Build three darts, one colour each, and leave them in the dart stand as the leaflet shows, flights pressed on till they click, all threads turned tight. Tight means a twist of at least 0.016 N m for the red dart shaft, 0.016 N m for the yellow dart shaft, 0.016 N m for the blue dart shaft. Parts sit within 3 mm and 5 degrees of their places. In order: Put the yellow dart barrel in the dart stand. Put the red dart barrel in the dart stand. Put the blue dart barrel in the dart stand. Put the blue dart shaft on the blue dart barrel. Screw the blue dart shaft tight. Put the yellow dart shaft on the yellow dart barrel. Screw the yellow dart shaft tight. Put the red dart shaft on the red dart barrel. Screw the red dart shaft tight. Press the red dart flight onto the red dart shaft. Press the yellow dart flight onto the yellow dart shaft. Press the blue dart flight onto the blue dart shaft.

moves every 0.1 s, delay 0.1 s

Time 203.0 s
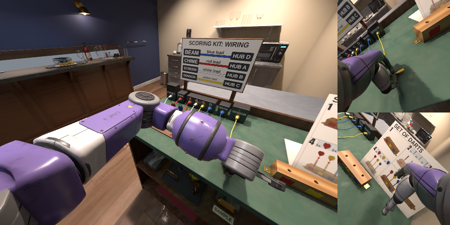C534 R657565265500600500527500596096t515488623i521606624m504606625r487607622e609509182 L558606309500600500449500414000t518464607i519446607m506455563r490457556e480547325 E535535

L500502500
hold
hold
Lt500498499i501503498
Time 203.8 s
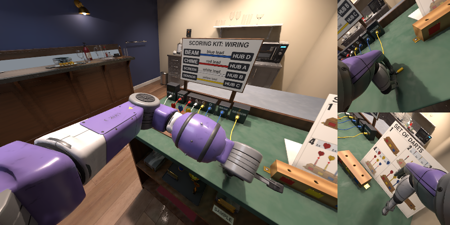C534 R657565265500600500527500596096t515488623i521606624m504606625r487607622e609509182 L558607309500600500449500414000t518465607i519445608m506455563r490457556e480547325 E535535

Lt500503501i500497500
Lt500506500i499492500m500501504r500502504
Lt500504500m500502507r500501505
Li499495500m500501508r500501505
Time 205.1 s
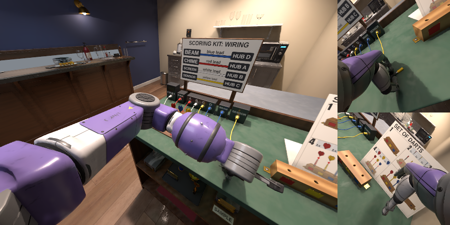C534 R657565265500600500527500596096t515488623i521606624m504606625r487607622e609509182 L558607309500600500449500414009t518471607i518436608m507457574r490459566e480547325 E535535

L499478500e500485502
L500472500e500481503
L500476500
L500488500
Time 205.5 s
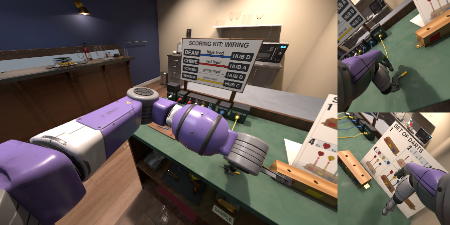C534 R657565265500600500527500596096t515488623i521606624m504606625r487607622e609509182 L558598309501600500449500414009t518471607i518436608m507457574r490459566e480542326 E535535

hold
hold
hold
Rm500499500
Ri498500500m500485500r500492501
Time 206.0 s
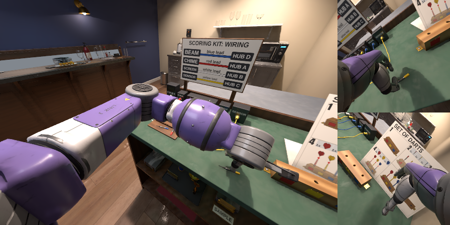C534 R657565265500600500527500596096t515488623i521606624m504606625r487607622e609509182 L558595309500600500449500414009t518471607i518436608m507457574r490459566e480540326 E535535

Ri496500500m500453485r500462496
Ri495500500m501445465r502437471
Rm502459454r502448450
Ri498500500m502483465r503474455
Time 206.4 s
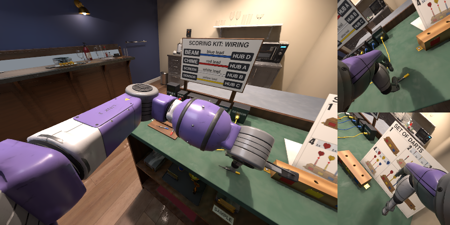C534 R657565265500600500527500596076t515488623i517605624m505553600r488552605e609509182 L558595309500600500449500414009t518471607i518436608m507457574r490459566e480540326 E535535

Rr501496474
hold
Rr500501495
R493502503501500501500t500505501i500495501 L505492503500504500500
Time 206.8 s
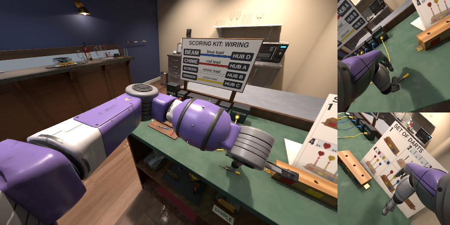C534 R657565265500600500527500596071t515488623i515606624m506543575r490540568e609509182 L558595309500600500449500414009t518471607i518436608m507457574r490459566e480540326 E535535

R482507508501501502500t500511502i500489502r500500499 L515478508500509500500
R474510511501502503500t500512501i500488501 L522468512500513500500
R471511513501502503500t500511499i500487495 L525465513500514500500
R471511513502501504500t500510494i500489490 L525464513500515500500e507479498
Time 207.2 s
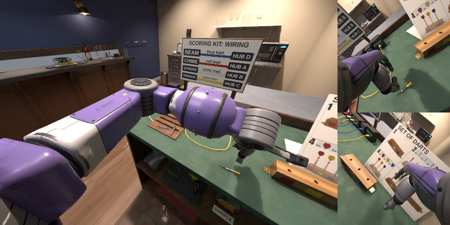C534 R649568268497600501529500596053t515499625i515593625m506543575r490540566e609508181 L565585313500600500437500422009t518471607i518436608m507457574r490459566e480536326 E535535

R471510512502501504500t500511487i501488483 L525464513500515500500e508479497
R471510512501502504500t501511484i501490487 L525464512500514500500e509481496
R472510512501502503500t501509488i501490493 L524465512500514499500
R471512512501502504500t501511494i501490499 L519472510500511499500
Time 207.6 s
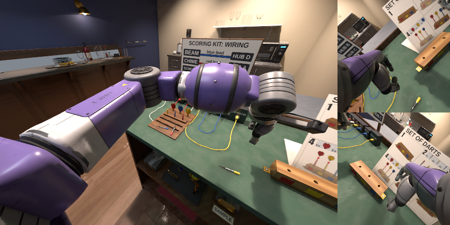C534 R636573274492600503531500595031t516514610i516576608m506543575r490540566e608507182 L576570318499600500422499437009t518471607i518436608m507457574r490459566e484528325 E535535

R471511512502501504500t500510498i501488500 L509487505501506500500
R471511513502501504500t501511499i501495500
R472510512501502504500i501495500
R471511513501502504500t501505500e495484517
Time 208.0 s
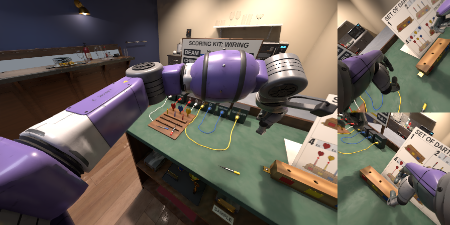C534 R624577279486599506533499594012t517527607i518566608m506543575r490540566e608504185 L579565320499600501417500444009t518471607i518436608m507457574r490459566e486525324 E535535

R471511513502501503500t500499500i500498499
R470511513502502503500t500503498i501491496m500500498r500500498
R471510512502502504500t500501500i500499500m500501500r500500501
R473509511501502504500t500504498i500497499m500500499r500500499e490484527
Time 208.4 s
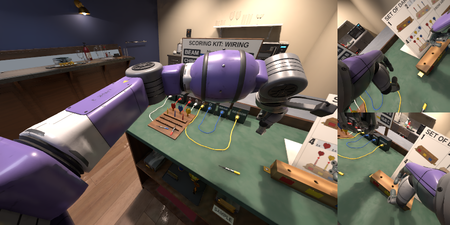C534 R611582285482598508536499593006t518530606i518559606m506543574r490540565e605496194 L579565320499600501417500444009t518471607i518436608m507457574r490459566e486525324 E535535

R476510511501501503500t500500501i499504502m500500501r500500501e488483530
R477509510501501503500e499501515
R474510510501501504500e514524497
R475510511502502503500
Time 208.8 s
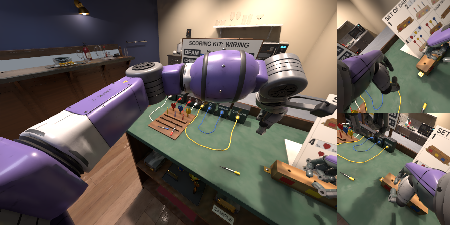C534 R600586289477597510537500593006t518531606i518562608m506543574r490540566e602491204 L579565320500600501417500444009t518471607i518436608m507457574r490459566e486525323 E535535

R474509512502502503500
R472510513502502503500
R471511513502502504500
R472511513502502504500
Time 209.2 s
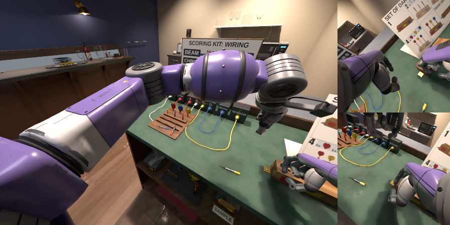C534 R589590295473595513539499592007t518531607i518563608m506543574r490540566e608504204 L579565320500600501417500444009t518471607i518436608m507457574r490459566e486525324 E535535

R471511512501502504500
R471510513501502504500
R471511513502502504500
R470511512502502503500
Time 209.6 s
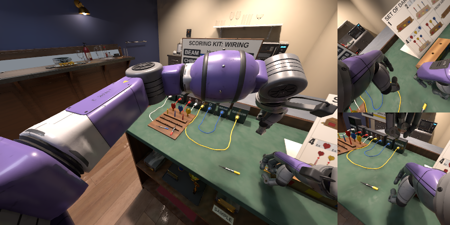C534 R576594300468594515542500591007t518531607i518563608m506543574r490540566e610512210 L579565320499600501417500444009t518471607i518436608m507457574r490459566e486525324 E535535

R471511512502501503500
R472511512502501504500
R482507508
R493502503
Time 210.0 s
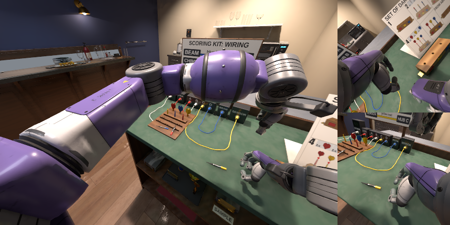C534 R564599306463591518544500590007t518531607i518563608m506543574r490540566e610521219 L579565320499600501417500443009t518471607i518436608m507457574r490459566e486525324 E535535

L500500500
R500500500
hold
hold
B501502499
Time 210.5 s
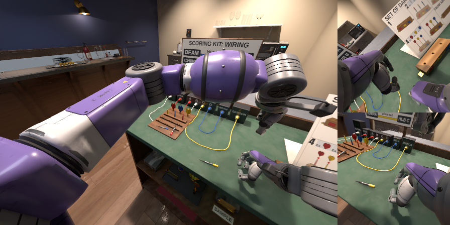C534 R563599306463591518544500590007t518531607i518563608m506543574r490540566e609522220 L579565320500600501417500444009t518471607i518436608m507457574r490459566e486525324 E535535

B502505497
B503509495
B504514492
B506519490
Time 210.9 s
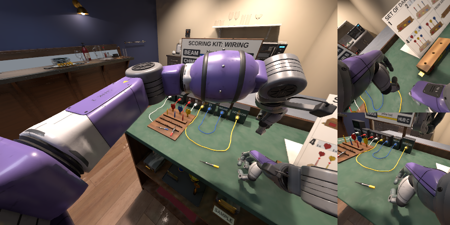C534 R563599306463591518544500590007t518531607i518563608m506543574r490540566e609522220 L579565320499600501417500443009t518471607i518436608m507457574r490459566e486525323 E535535

B508523488
B509526487
B510528485
B511531483
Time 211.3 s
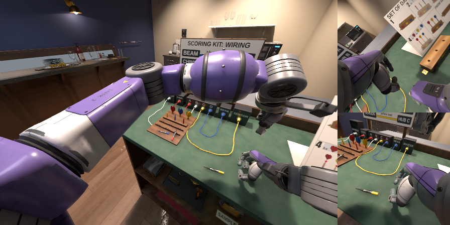C534 R563599306463591518544500590007t518531607i518563608m506543574r490540566e610522220 L579565320499600501417500443009t518471607i518436608m507457574r490459566e486525322 E535535

B512534481
B512536480
B513537480
B513538480
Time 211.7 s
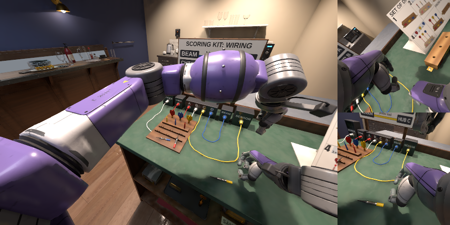C534 R563599306463591518544500590007t518531607i518563608m506543574r490540566e610522219 L579565320499600501417500443009t518471607i518436608m507457574r490459566e486525322 E535535

B514539479
B514539479
B513537480
B512537480
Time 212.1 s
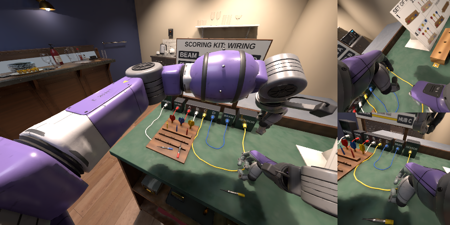C534 R563599306464591518544500590007t518531607i518563608m506543574r490540566e611522219 L579565320500600501417500444009t518471607i518436608m507457574r490459566e486525322 E535535

R500500499 B512535481
B511532483
B511530484
B509526485
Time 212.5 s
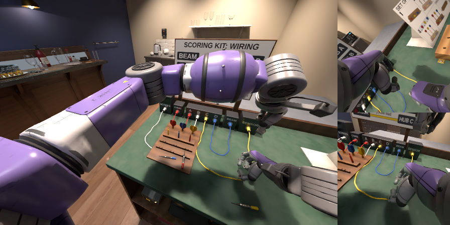C534 R563599306464591518544500590007t518531607i518563608m506543574r490540566e610522219 L579565320500600501417500444009t518471607i518436608m507457574r490459566e486525322 E535535

B508523487
B507520489
B505516492
B503511494
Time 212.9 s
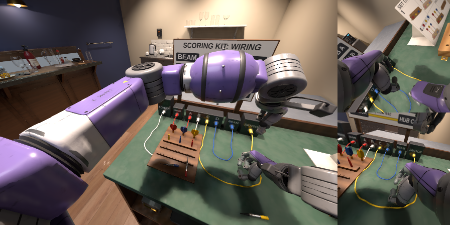C534 R563599306464591518544500590007t518531607i518563608m506543574r490540566e610522220 L579565320500600501417500444009t518471607i518436608m507457574r490459566e486525323 E535535

B502506496
hold
hold
hold
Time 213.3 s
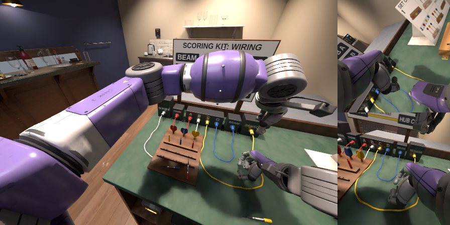C534 R563599306463591518544500590007t518531607i518563608m506543574r490540566e609522220 L579565320500600501417500444009t518471607i518436608m507457574r490459566e486525324 E535535

hold
hold
E491501
E468503
E435507
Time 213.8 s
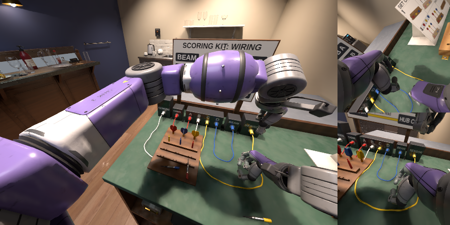C534 R563599306463591518543500590007t518531607i518563608m506543574r490540566e609522221 L579565320500600501418500443009t518471607i518436608m507457574r490459566e485525324 E534535

E402510
E376512
E362513
E364513
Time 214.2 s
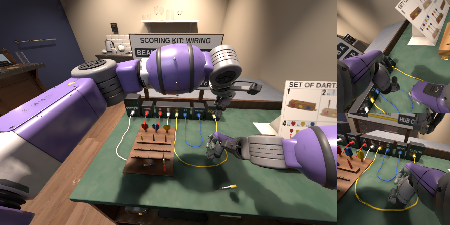C536 R532599324459591504510500599007t518531607i518563608m506543574r490540566e605521259 L543564342499600500442500418009t518471607i518436608m507457574r490459566e454524313 E515537

E380512
E407510
E443506
hold
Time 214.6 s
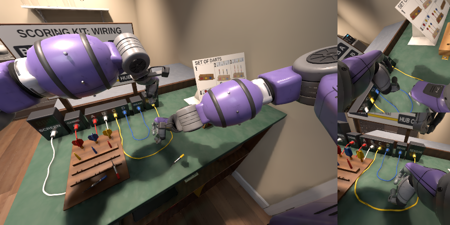C539 R480597328463591483458500591007t518531607i518563608m506543574r490540566e575520309 L479563349499600500492500400009t518471607i518436608m507457574r490459566e417523279 E484540

hold
hold
hold
hold
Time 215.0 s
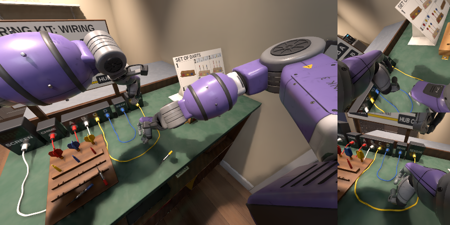C540 R470597325465591480450500586007t518531607i518563608m506543574r490540566e567520316 L467563347499600500501500400009t518471607i518436608m507457574r490459566e413523271 E478540

hold
R515500493500496500500 L518500499500496500500
R529500486500491500500 L537500499500493500500
R538500483500489500500 L548500498500491500500
R537500483500489500500 L545500498500491500500
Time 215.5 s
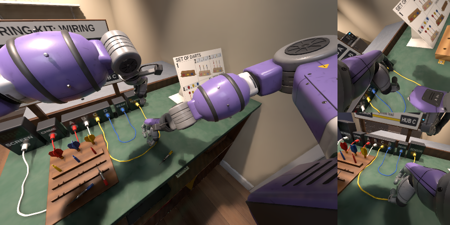C540 R478597322466591477443500582007t518531607i518563608m506543574r490540566e573519314 L477563346499600500508500400009t518471607i518436608m507457574r490459566e418522274 E478540

R536500483499489500500 L544500498500491500500e538493515
R535500483499489500500 L544500498500491500500
R536500483500489500500 L546499498501491500500
R534500484500490500500 L542500498501492500500
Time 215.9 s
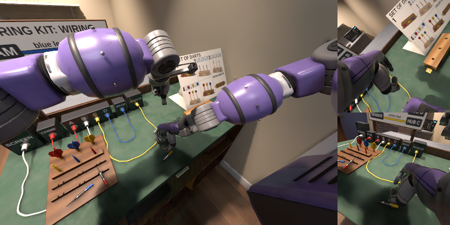C540 R494597314470591472430499572007t518531607i518563608m506543574r490540566e588516307 L496563345500600500522500402009t518471607i518436608m507457574r490459566e434520281 E478540

R520499490 L525500499500495500500
R506500496499498499500 L509500500
hold
hold
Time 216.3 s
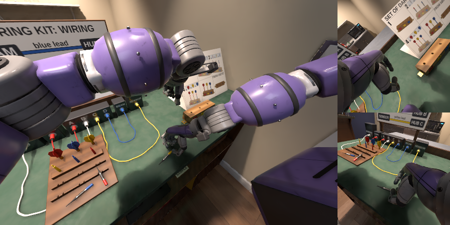C540 R501597310472591470426500567007t518531607i518563608m506543574r490540566e593511301 L505563345500600500528500404009t518471607i518436608m507457574r490459566e446520284 E478540

hold
R501500500
hold
L500500500
hold
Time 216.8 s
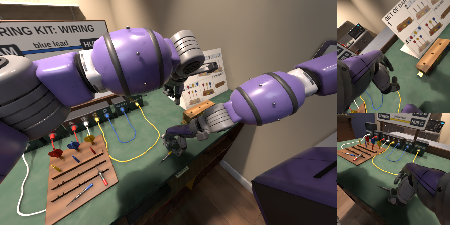C540 R501597311473591470426500567007t518531607i518563608m506543574r490540566e593511302 L505563345500600500527500404009t518471607i518436608m507457574r490459566e446520283 E478540

L501500500
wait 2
R501509500500501500500
R501518499500503500500
R502518499500503500500
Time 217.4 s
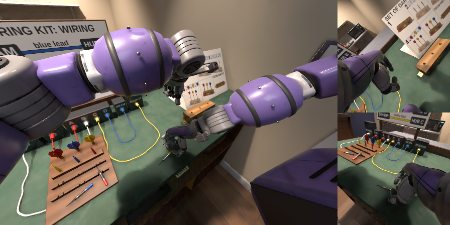C540 R501600310473591470426500568007t518531607i518563608m506543574r490540566e593512302 L505563345500600500527500404009t518471607i518436608m507457574r490459566e446520284 E478540

R501513500500502500500
R500510500
R500509500
R500505500
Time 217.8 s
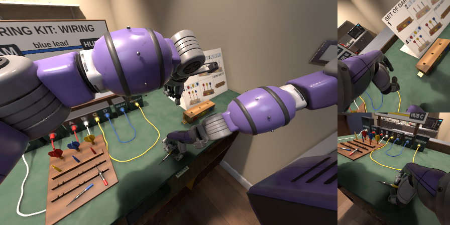C540 R501605310472591470428500569007t518531607i518563608m506543574r490540566e595520302 L505563345500600500527500404009t518471607i518436608m507457574r490459566e446520284 E478540

R501503500
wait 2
Rt499505500i500496500
R501501500
Ri501495500
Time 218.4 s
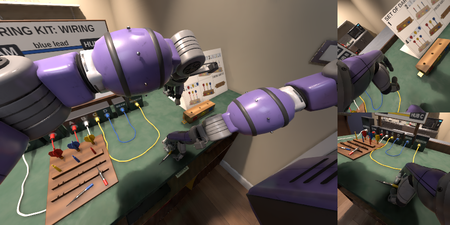C540 R501606310472591471428500569004t518533606i518561607m506543574r490540566e595521302 L505563345500600500527500404009t518471607i518436608m507457574r490459566e446520284 E478540

R500501500t500502500i501496500
R500500500i501496500
Rt500501500i500496500
Rt500498500i499500500
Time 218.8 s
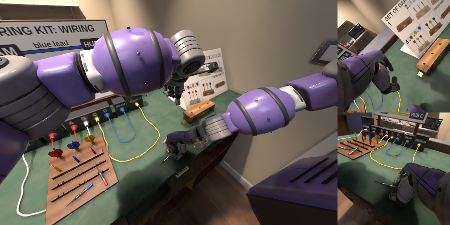C540 R501605310472591471428500569000t518536606i519556608m506543574r490540566e595521302 L505563345500600500527500404009t518471607i518436608m507457574r490459566e446520284 E478540

Rt500500499i500499499m500500499r500500499
R500501500t501503498i501497498m500500497r500500497
Rt500504498
Rt500504499i500496499m500500497r500500497
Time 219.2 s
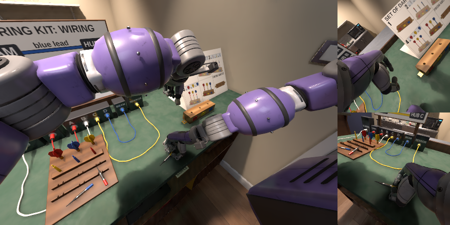C540 R501606310472591470428500569000t518536605i519555607m507543572r490540564e595521302 L505563345500600500527500404009t518471607i518436608m507457574r490459566e446520284 E478540

Rm500500497r500500497
R500501500t500503499m500500497
Ri501496498m500500497r500500497
Rt500504498m500500497
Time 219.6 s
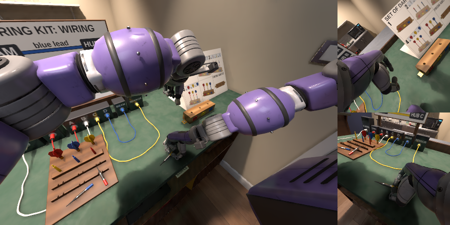C540 R501606310472591471428500569000t518536606i519554607m507543569r490540561e595521302 L505563345500600500527500404009t518471607i518436608m507457574r490459566e446520284 E478540

Rt500505498i501496498m500500497r500501497
Rm500500497
Rm500500497r500501498
hold
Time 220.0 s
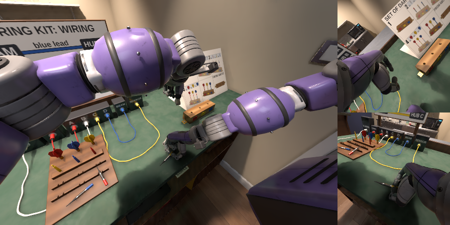C540 R501606310472591471428500569000t518536606i519554607m507543565r490541558e595521302 L505563345500600500527500404009t518471607i518436608m507457574r490459566e446520284 E478540

R500498500m500501498r500501499
R500495500
R500490500t500504498m500501499r500501499
R500484499t500502499i500498499m500500501r500501500
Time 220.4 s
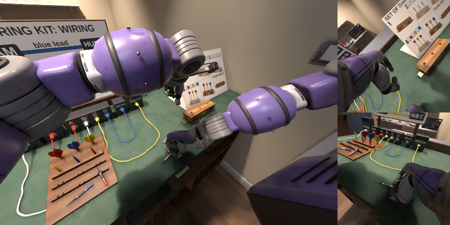C540 R501604310472591470428500570000t518536606i519554608m507544563r490542556e595520302 L505563345500600500527500404009t518471607i518436608m507457574r490459566e446520283 E478540

R500484499t500501499m500500503r500500502
R500492500m500500504
Rm500500503r500499503
Rt500503500
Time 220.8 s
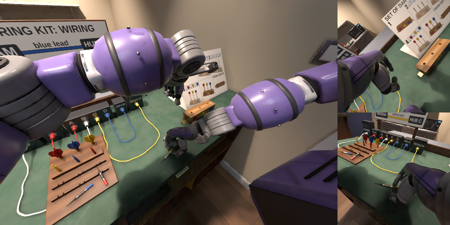C540 R501599310472591471428500569000t517536606i519554608m507544566r490542558e595515301 L505563345500600500527500404009t518471607i518436608m507457574r490459566e446520284 E478540

hold
R501491501501499500500 L492499494
R503475504504498499500 L478497485500501500500
R505463509508496499500 L466495477500502500500
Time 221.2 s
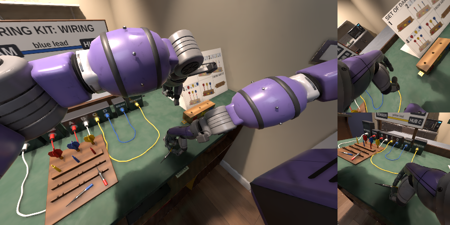C540 R502597311472592471427499569000t517537607i519555608m507544567r490542560e595514300 L503563343500600500527500404009t518471607i518436608m507457574r490459566e445520283 E478540

R508462514511494498500t501502498i501497498m500500501 L463494474500503500500
R511468518514492498500t501503498i501496498 L464495474500503500500e457496484
R513479520515492498500m500500499r500500499 L465495475499503500500
R514489521516492497500t501504498i501495497m500500498r500500498 L465495475499502500500
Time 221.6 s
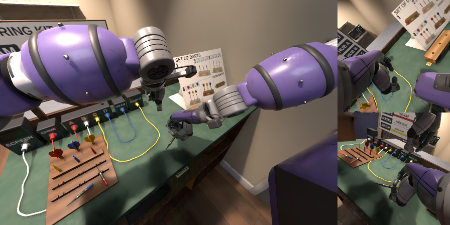C540 R506583318476596486421489561000t518536606i519555608m507544567r490542560e594497294 L488561333500600501523501403009t518471607i518436608m507457574r490459566e427520278 E478540

R515494522517491497500t500502499i500497498 L463495475499502500500
R514496521517491498500m499500500r499500500 L463495475499503500500
R514497520516491498500m500500501r500500501 L465495475499503500500e464498472
R514498521516491497500m500500502r500500502 L465494475499502500500
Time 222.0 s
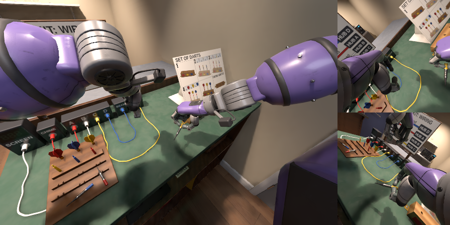C540 R512580327480598507414479546000t518536606i519554608m506544566r490542558e597495289 L472558322500600500520500402009t518471607i518436608m507457574r490459566e410520269 E478540

R514498521517491497500 L464494475499502500500
R514498520516492498500 L465495475499503500500
R515498521517492498500 L464495475500503501500
R515498521517491497500 L464495475500502501500
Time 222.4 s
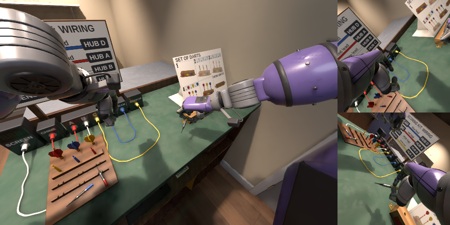C540 R518579337481594528408473529000t518536606i519554608m506544567r490542560e602498286 L457556311500600500516500401009t518471607i518436608m507457574r490459566e396520255 E478540

R515498521516491497500 L465495476499502500500e476500458
R515498522516492498500 L464495475499503500500
R514498521516492498500 L465494475499503500500
R515498521517491498500 L464494475499502500500
